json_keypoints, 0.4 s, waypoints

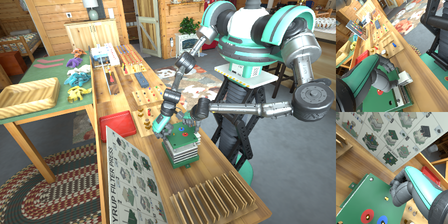R 496 82 117, -29 0 -96, 95 -6 -29, 0, tips 21 44 80, 17 48 125, 6 43 74, -10 40 66, -22 39 60. L 352 95 129, -4 0 -100, 7 100 -1, 26, tips 14 -24 124, 23 -65 125, 5 -65 125, -10 -43 56, -22 -42 51. Base. Camera 735 661 719, -33 -74 -58, -90 44 -5
{"right": {"points": [531.1, 82.0, 232.2, 486.5, 82.9, 120.3, 505.6, 81.7, 114.5], "thumb": [21.1, 44.4, 80.3], "index": [17.0, 48.4, 124.7], "middle": [6.0, 43.4, 74.3], "ring": [-10.1, 40.1, 66.4], "little": [-21.9, 38.7, 60.1]}, "left": {"points": [357.2, 95.7, 249.4, 353.9, 118.3, 129.4, 350.7, 72.6, 129.6], "thumb": [14.2, -23.8, 124.2], "index": [23.3, -64.5, 125.2], "middle": [5.2, -64.7, 125.3], "ring": [-10.3, -43.0, 56.0], "little": [-22.1, -42.1, 50.9]}, "base": [0.0, 0.0, 0.000]}

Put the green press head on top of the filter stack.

{"right": {"points": [528.5, 83.2, 222.5, 483.5, 84.4, 110.8, 502.6, 83.2, 104.9], "thumb": [21.0, 44.6, 80.5], "index": [20.0, 33.9, 118.7], "middle": [5.8, 43.8, 74.4], "ring": [-10.1, 40.1, 66.3], "little": [-22.0, 38.2, 60.3]}, "left": {"points": [359.9, 95.0, 241.1, 356.9, 110.1, 121.0, 354.9, 79.0, 121.2], "thumb": [14.9, -57.8, 111.3], "index": [21.1, -47.4, 119.2], "middle": [5.1, -46.1, 116.8], "ring": [-10.6, -42.5, 55.8], "little": [-21.6, -41.7, 51.2]}, "base": [0.1, -0.2, 0.000]}
